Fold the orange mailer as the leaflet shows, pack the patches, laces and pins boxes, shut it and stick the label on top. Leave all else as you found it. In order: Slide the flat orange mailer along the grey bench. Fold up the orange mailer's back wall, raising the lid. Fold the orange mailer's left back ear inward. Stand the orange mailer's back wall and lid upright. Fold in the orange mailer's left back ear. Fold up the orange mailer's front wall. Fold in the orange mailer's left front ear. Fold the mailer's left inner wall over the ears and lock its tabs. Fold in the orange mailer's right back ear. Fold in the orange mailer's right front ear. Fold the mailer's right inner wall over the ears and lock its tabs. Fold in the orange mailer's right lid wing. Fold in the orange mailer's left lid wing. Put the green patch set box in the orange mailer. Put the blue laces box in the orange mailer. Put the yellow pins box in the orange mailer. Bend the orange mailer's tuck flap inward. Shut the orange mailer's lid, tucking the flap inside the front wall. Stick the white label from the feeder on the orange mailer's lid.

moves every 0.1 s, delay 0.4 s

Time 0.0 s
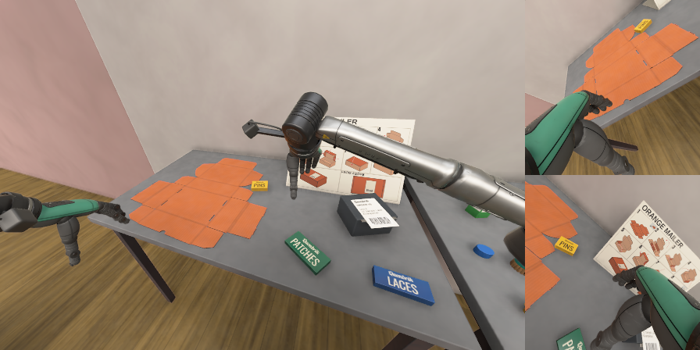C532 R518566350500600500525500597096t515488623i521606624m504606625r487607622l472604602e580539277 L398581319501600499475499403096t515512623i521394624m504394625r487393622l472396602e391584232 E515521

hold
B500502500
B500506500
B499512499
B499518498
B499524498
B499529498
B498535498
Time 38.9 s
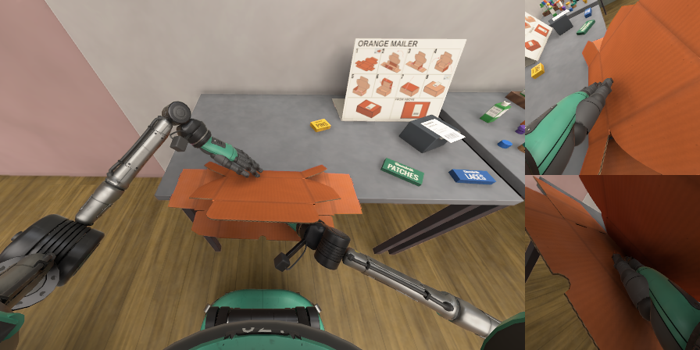C552 R512626313483593533455463581026t555604575i526642599m507648608r483645597l460623585e605584236 L473606333498597475402493483025t556396574i532365605m504347602r483355598l460378585e412578273 E500543

Ri500499500m497487510 Li500512508
Ri501503496m497488509 L498512498i499510508
Rm497489509 Li498510508
Ri501504495m497490508 Li498509507
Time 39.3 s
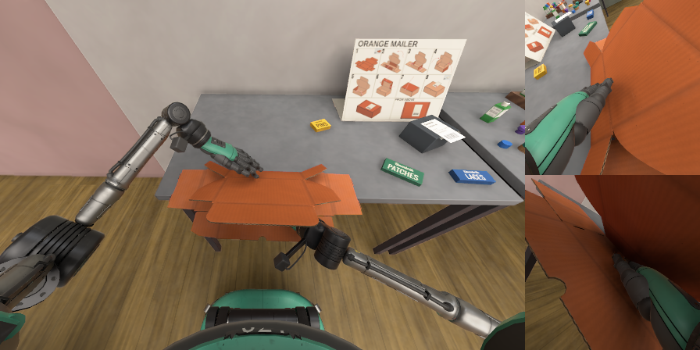C551 R512626314483593533455463581025t555604575i526641600m507646610r483645597l460623585e606584237 L473607333497597476402493484025t556396574i534366606m504347602r483355598l460378585e412578273 E500543

Rm497491507 Li497510509
Rm497491507 Li497509508
R502509501i500499500m497492507 L500511499i496508507
R502511501i500503496m497493506 L500512499i495509508
R503512500m497494506 L500513500i495507507
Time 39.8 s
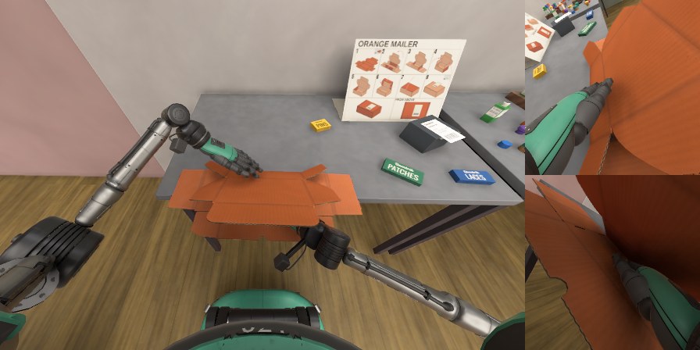C551 R512626314483593532455464581025t555604575i526641601m505647609r483645597l460623585e606584237 L473607333497597475402493484026t556396574i533363603m504347602r483355598l460378585e412578273 E500543

R503511501m497494505 L500513500i494506506
R502511502i501503496m497494506 L500512500i494507506
R502511502i501502496m497493506 L500511500i495507506
Ri501502496m497494505 L500512500i497507506
Ri501501497 L500512501i498506506
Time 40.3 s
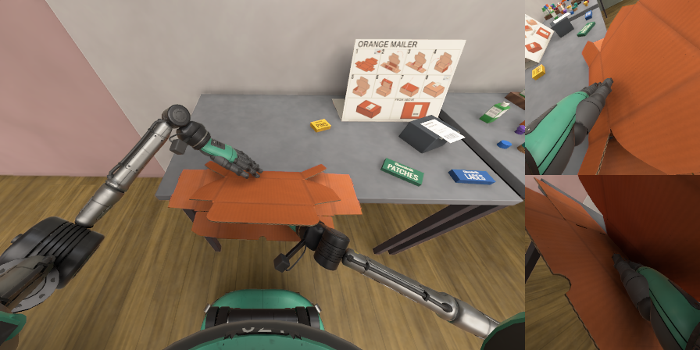C551 R512627314483593532455463581027t555604575i526641600m505651605r483645597l460623585e606584237 L473608333497597476401493485028t556396574i528360601m504347602r483355598l460378585e412579273 E500543

Ri501501497 L499512501i500507507
Ri501500497m498492508 L499512500
Ri500497501 L499512500i501508509
Ri501499498 L499511501498501506500
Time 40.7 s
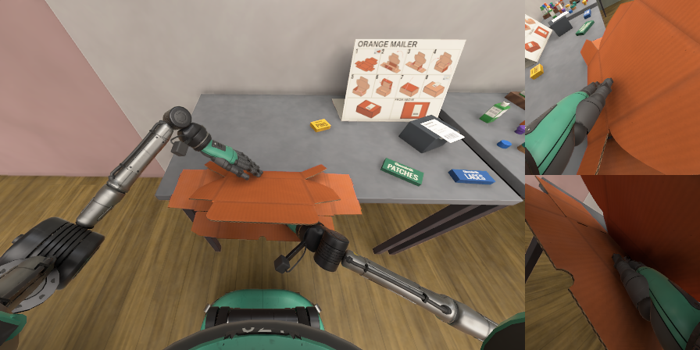C551 R512628313483593533455463581029t555604575i526644597m504653602r483645597l460623585e605584236 L473609333496597476401493485029t556396574i524357597m504347602r483355598l460378585e412579273 E500543

R502509502i501502495 L495503507492498505500i501509510
R502510502i501504494m498492509 L489492515486494504500i500510511m499502502
R502511502i500502499 L484484521482492503500i499510511
R502511501i499498506m497492510r499498502 L483479523482491501500
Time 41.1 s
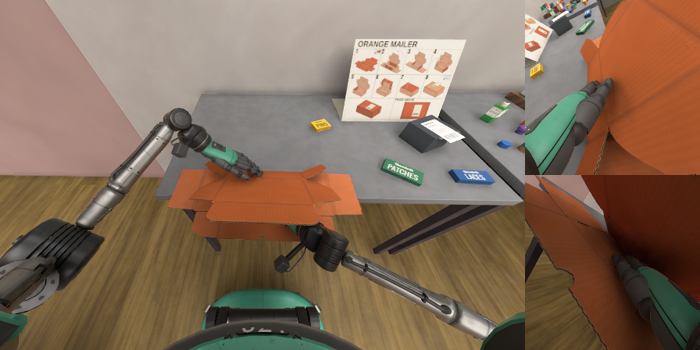C551 R512628313483593533455463581030t555604575i527644595m504654601r483646597l460623585e605584236 L473610333497597476401493485031t556396574i525355594m505345601r483355598l460378585e412579272 E500543

R502511500 L481479526484491499500i500505505
R502512500i499497504m497489512l500499501 L479481529486491498500i501497497
Ri500497504m498488513r500496505 L475487531489493498500i501492492
R502513500t501499500i500496505r500495505 L472493531492494499500i501492491
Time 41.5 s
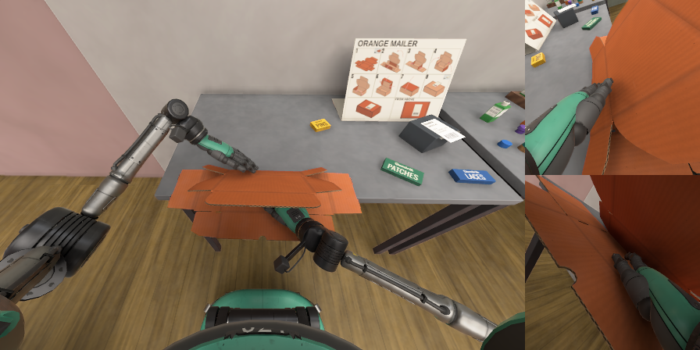C552 R511629313483593533455463581032t555604575i528647590m505656599r483647595l460623585e605585235 L469607337498592461403490480027t556396574i526362603m504347602r483355598l460378585e415576278 E500543

Rm498487513r500495506l500500501 L466499527496495499500
R503514500i500495505r501494506 L457504518502496497500
Rt500500501i500495506m499487514r501495506 L449509509507497496500
Rt501500501i500495506m499486514r501494506 L446513504509497496500
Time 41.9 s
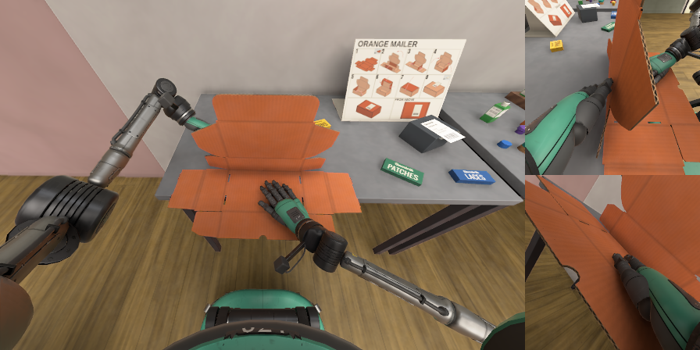C551 R511630314482592534455462581032t555604574i527646593m504656599r482647594l460622585e605585235 L462599345506583444405488472026t556396574i526363604m504347602r483355598l460378585e420566289 E500543

Rm499486515r500495506 L453515502511497496500
R503514499t502499501i499494507 L466516502513497497500
Ri499493508m499485515r501494506 L481516503516498498500
Rt503498501m499486514r501493507 L494517503518499499500
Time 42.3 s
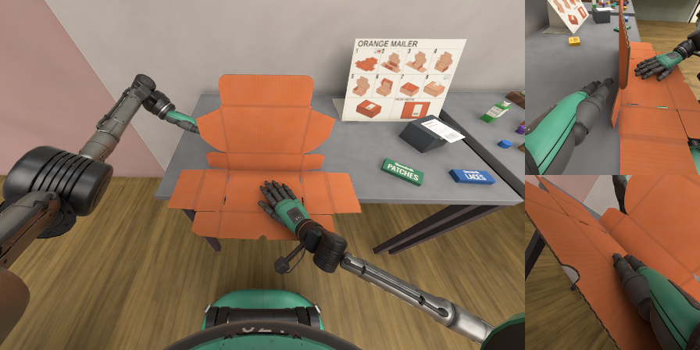C551 R511630314482592535455461580031t555604574i527646594m504656599r482647595l460623585e604585234 L445599354514582444407492465029t556396574i527357597m504347602r483355598l460378585e420556293 E500543

Ri499493508r501494507 L502518503519499499500
Rt502499500i499492508m499485514 L505518503519499499500
Ri499492509m499484515r501494508 L506518503519499499500e487521472
Rm499484515r501493508 L506519504519499499500
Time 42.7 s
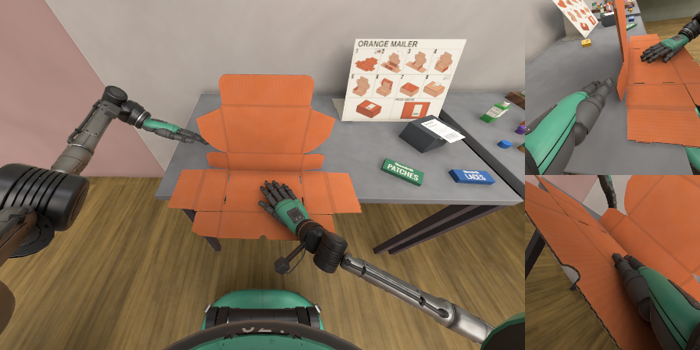C551 R511630314482592535455460580031t555604574i527645594m504656600r482646595l460623585e605585234 L430605355520590461408504461029t556396574i527357597m504347602r483355598l460378585e411561287 E500543

Rm499484515r501494507 L508520502517499499500
Rt500500501i499492509m500483516 L513519499514499499500
Rr501495505 L512516492508501500500
Rr501495506 L503509483502503500500
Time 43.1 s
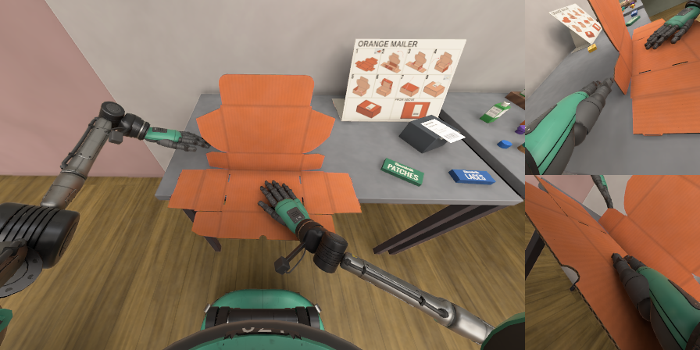C551 R511630314482592535455460580031t556604574i527645595m504655600r482646596l460623585e605585234 L432613357522597487409515462029t556396574i527357597m504347602r483355598l460378585e405571275 E500543

Rt501500500i499491509 L497503478496507500500
Rt499500500r501493507 L499500479492512499500
Rt501500500m500483516r501490509 L505498482489514500500
Rm500483516r501491508 L510497483487511502500
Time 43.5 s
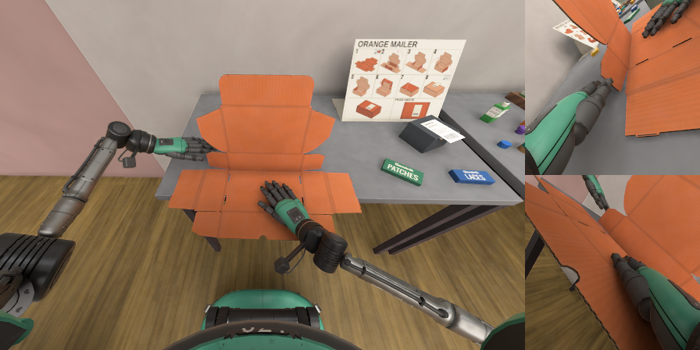C551 R511629314482592536455460580031t557603575i527645596m504654601r482646597l460623586e604585234 L436620357522597506409523465029t556396574i527357597m504347602r483355598l460378585e404578266 E500543

Ri499491509m500483516r501494506 L514494480486506504500
Rm500483516r501494506 L517491476484500505500
Rt498501500 L519488474484496507500
L521486475485492508500i503499499
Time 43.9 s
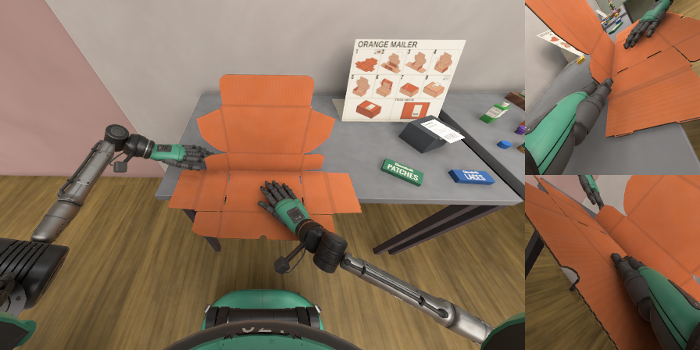C551 R511629314482592536455460580031t557603575i527644596m504654601r482645598l460623586e605585234 L436620348523597495405521476029t556396574i526357597m504347602r483355598l460378585e402577265 E500543

Rm500482516 L524486477489490508500
Rt501500500 L527487480495487509500i503499499
L530490484499486511500i500499500m503499499
Rt499500500 L533491489501486511500i499500500m503498498
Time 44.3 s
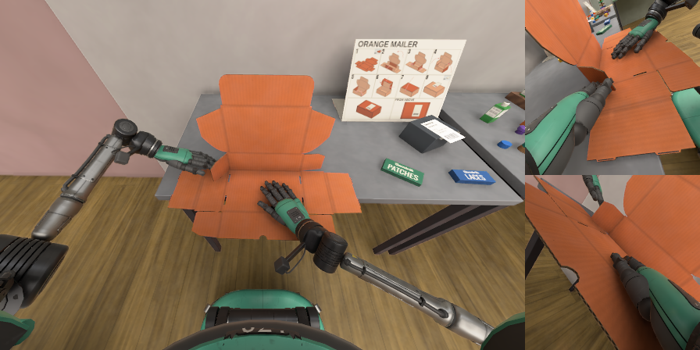C551 R511629314481591536455460580030t557603575i527644596m504654602r482645597l460623586e605585234 L441617339517596477404511476029t556396574i525358598m504347602r483355598l460378585e401577265 E500543

Rt497501500 L536493495501487511500
Rr501493507 L539497500503489510500m502497497
Rt499501500i499491509 L540501504504491509500m500499499r500498498
Rt501500500 L537504507504493508500r499498497
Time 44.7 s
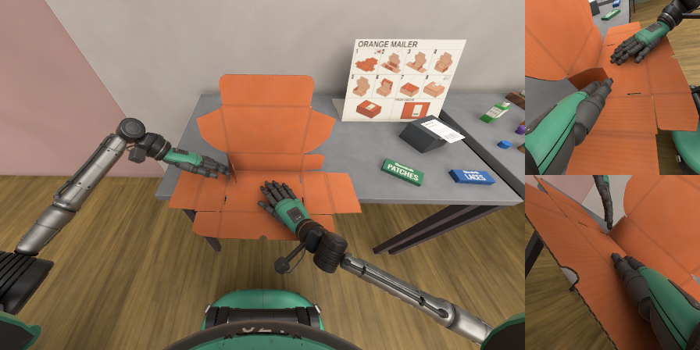C551 R511629314481591536455460580030t557603574i527644597m504654602r482644598l460623586e605585234 L452611328507594468410493458029t556396574i528356596m503349604r483355598l460378585e398577259 E500543

L528504508503495506500m499501501r498498497l500500501
Rt499500500 L515504507501497504500r496497496l500499500
R503516498t500500499 Lr496496495
Rt501500500 Lr497497496
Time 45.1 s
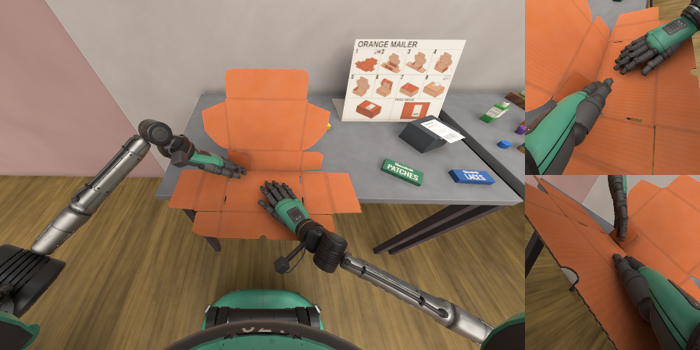C551 R511629314481592536455460580029t555604575i527644597m504654602r482644598l460623586e604585234 L466609327498596471420481443030t556396574i527357597m505346601r484357600l460378585e402579262 E500543

Rt501500500
Rr501493507
Rm501482516 Lr499498499
Rt501500500 L499501502499500500500
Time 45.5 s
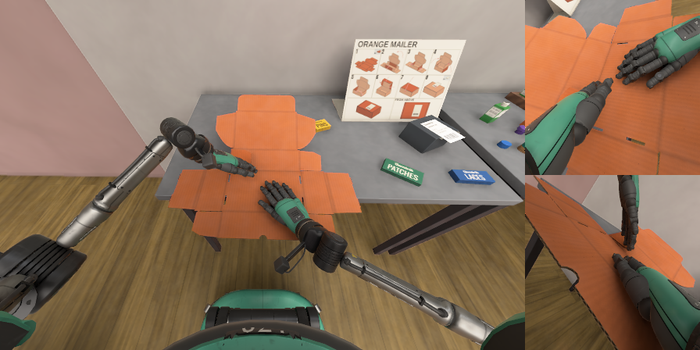C551 R511629314481592536455460580029t555604574i527643597m504653602r482644598l460623586e604585234 L474610329494596474424479439030t556396574i527357597m505347602r483357598l460377585e406581265 E500543

L491500500498502498500
Rt499500500r501493508 L475498496497505494500r500498498
Rt497501500 L466492494497506492500r500499499
Rt496501500r501494507 L470480495497505493500
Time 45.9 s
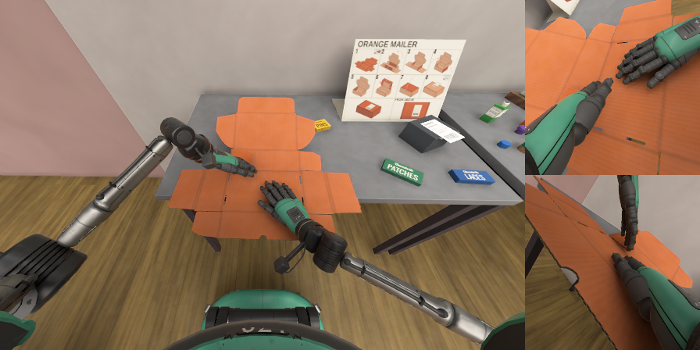C551 R511629314481592536455460580029t556604574i527643597m504653602r482644598l460623586e604585234 L474610329493596474424478439030t556396574i527357597m505347602r481354596l460377585e406581266 E500543

Rt499500500 L480466497497504496500
Rr501495506 L489453499r501501501
R504515498 L495456501
Rr501494506 L498475501r501502502
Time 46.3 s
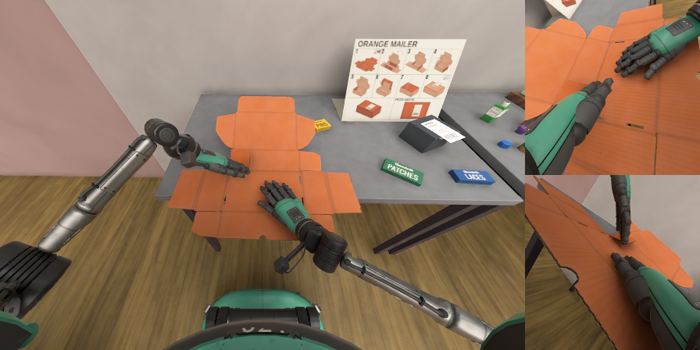C551 R511629314481591536455460580029t556604574i527643597m504653602r482644598l460623586e604585234 L466609327499596472419482444030t556396574i527357597m505347602r481352594l460377585e401579261 E500543

Rr501494506 Lr500502502
Rr500495505 L500500501
hold
Rr500495505
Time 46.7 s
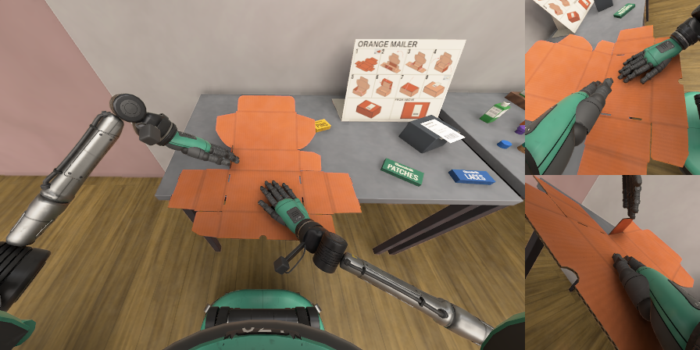C551 R511629314481592536456460580029t555604574i527643597m504653602r483645598l460623586e604585234 L460592326501595470417485447030t556396574i527357597m505347602r482353595l460377585e397574263 E500543

hold
L501502503
Rm500482515r500495505
hold
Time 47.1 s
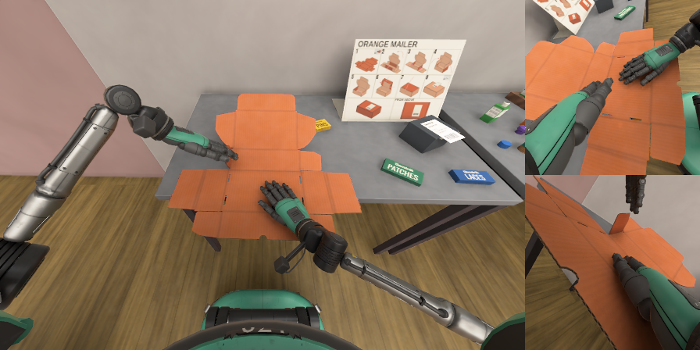C551 R511629314482592536455460580029t555604574i527643597m505653602r483645598l460623586e604585234 L460590326501595470417484447030t556396574i527357597m505347602r482355597l460377585e397573264 E500543

hold
Rm500482516 L486498507502500498500
Ri498492509 L473498514505499497500
R503516498m500481516r500495504 L469508525509499494500
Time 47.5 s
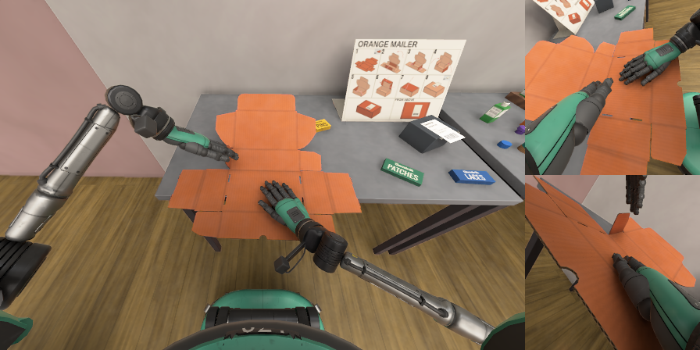C551 R511629314482592536455460580029t555604574i527643597m504653602r482644598l460623586e605585234 L460591326501595470417484447030t556396574i527357597m505347602r482355597l460377585e398573264 E500543

R503516500 L474520533512499492500
R503516502i499493508m501481517r500495505 L476527538514499491500
R504516504m501481517r501495506 L477528539514499491500
R504516506 L477528538514499491500
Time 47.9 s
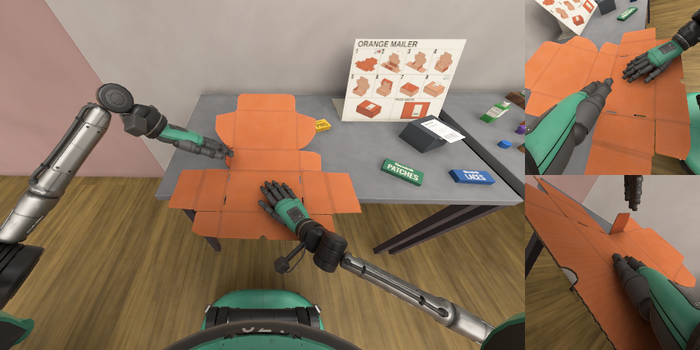C551 R511629314482592535455460580029t555604574i527644597m504653602r482645598l460623586e604585234 L455590329503596473417488446030t556396574i527357597m505347602r482355597l460377585e395572262 E500543

R504516508i498491509 L476529539515498491500
R504517509i498493507m499483516r500496504 L476530539515498491500
R504517509i498493507m499483515r499497503 L477529539514498491500
Ri498493507m499483515 L480528538514499491500
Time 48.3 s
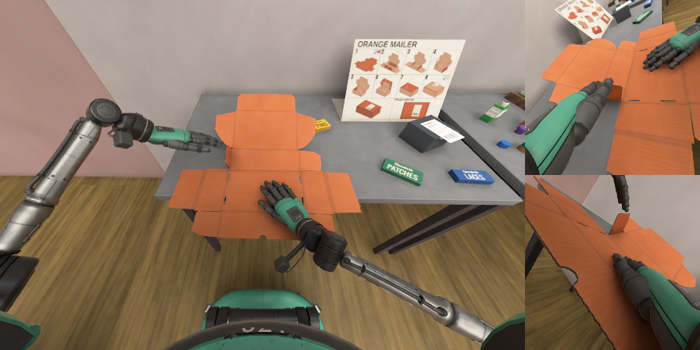C551 R511629315481591536455459579029t555604574i527643597m505653602r483644598l460623586e604585235 L445599343516598491417508445030t556396574i527357597m505347602r482355597l460377585e396575259 E500543

Ri498493506m498483515 L484529534514499492500
L492529528510499495500
L500529522505499498500
Ri497492507m498484514 L509528515
